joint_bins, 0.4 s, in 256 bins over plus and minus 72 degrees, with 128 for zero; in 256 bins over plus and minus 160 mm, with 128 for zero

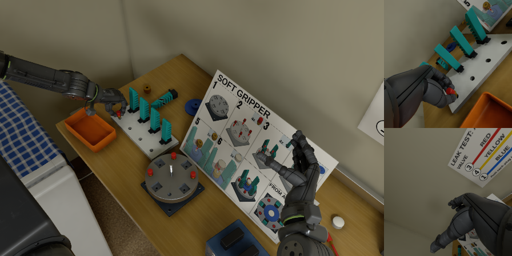R joints 9 53 3 116 106 -31 62, 515 -229 443, 17 97 17, 98 -15 -15, 81, tips 13 -10 103, 18 89 104, 3 90 105, -11 90 102, -24 88 86. L joints 58 67 -97 89 40 -17 46, 513 362 46, 6 -1 -100, -97 22 -6, 8, tips 13 -27 104, 20 -47 106, 5 -48 105, -9 -33 54, -18 -33 49. Torso joints 918. Base. Camera 118 -403 998, 43 45 -78, 72 -69 0

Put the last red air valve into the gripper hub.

128 128 128 128 128 128 128 255 128 128 128 128 128 128 128 128 128 128 128 128 128 128 128 121 132 140 160 107 100 150 0 128 127 127 128 129 127 128 129 127 128 128 127 128 128 126 128 128 128 128
